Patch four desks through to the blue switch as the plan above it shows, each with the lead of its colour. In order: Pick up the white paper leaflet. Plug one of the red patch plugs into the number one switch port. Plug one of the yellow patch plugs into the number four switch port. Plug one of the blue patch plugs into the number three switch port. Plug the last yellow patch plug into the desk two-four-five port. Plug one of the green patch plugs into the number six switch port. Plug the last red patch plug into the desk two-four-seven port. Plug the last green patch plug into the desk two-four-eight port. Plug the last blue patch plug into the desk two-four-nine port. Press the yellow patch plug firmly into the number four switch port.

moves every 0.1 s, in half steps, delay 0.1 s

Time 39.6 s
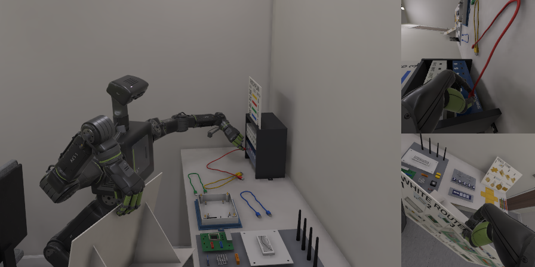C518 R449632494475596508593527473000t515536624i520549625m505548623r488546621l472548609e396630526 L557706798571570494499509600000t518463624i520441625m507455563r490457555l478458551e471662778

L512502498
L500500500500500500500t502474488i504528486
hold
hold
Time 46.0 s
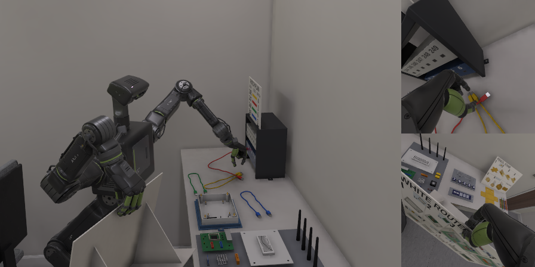C518 R449632493474596508592527473000t515536624i520549625m505548623r488546621l472548609e396630526 L547706737500600502416501446017t515476624i515430626m507457574r490460566l479461560e479616767

L499548494496492499500
L500540500
L500524502
L498510502
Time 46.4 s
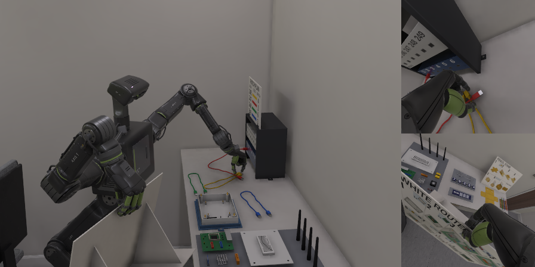C518 R449632494474596508592527473000t515536624i520549625m505548623r488546621l472548609e396630526 L547714736500600500418500443017t515476624i515430626m507457574r490460566l479461560e483620766

hold
hold
hold
hold
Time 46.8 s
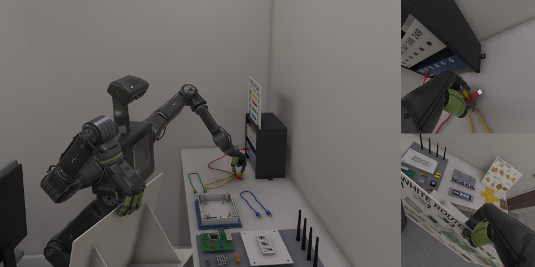C518 R449632494474596508592527473000t515536624i520549625m505548623r488546621l472548609e396630526 L547714736500600500418500443017t515476624i515430626m507457574r490460566l479461560e483620766

L498502502
hold
L498500502
hold
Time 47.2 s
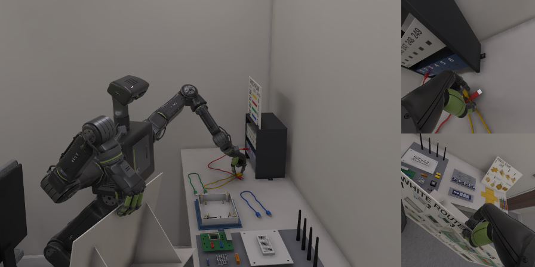C518 R449632494474596508592527473000t515536624i520549625m505548623r488546621l472548609e396630526 L547715736500600500418500443017t515476624i515430626m507457574r490460566l479461560e483620766

hold
L503504504500498500500
L505512507500494500500
L507522509500490500500
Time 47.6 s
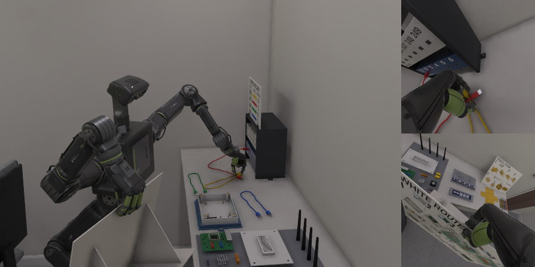C518 R449632494474596508592527473000t515536624i520549625m505548623r488546621l472548609e396630526 L547716736500600500419500442017t515476624i515430626m507457574r490460566l479461560e484621766

L508526511500490500500
L508526511498492500500
L505524507498494500500
L503518506
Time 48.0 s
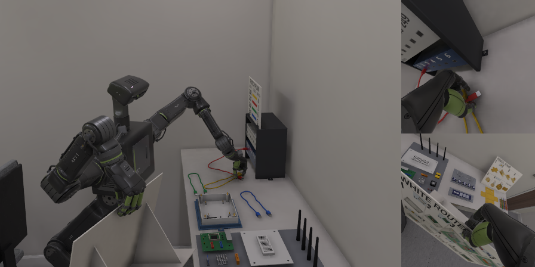C518 R449632494474596508592527473000t515536624i520549625m505548623r488546621l472548609e396630526 L549722738500600500423499436017t515476624i515430626m507457574r490460566l479461560e488624764

L501508504
L498508502500500500500
hold
Li500498500
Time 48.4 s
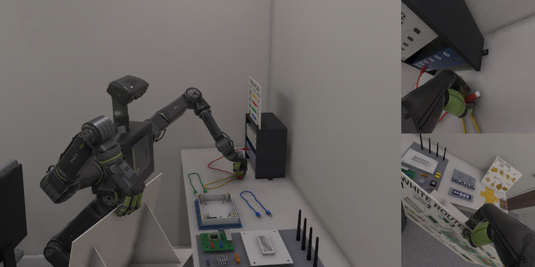C518 R449632493474596508593527473000t515536624i520549625m505548623r488546621l472548609e396630526 L549722739501600500423501436016t515476624i515432625m507457574r490460566l479461560e489624763

hold
Lt500495500i500503500
hold
hold
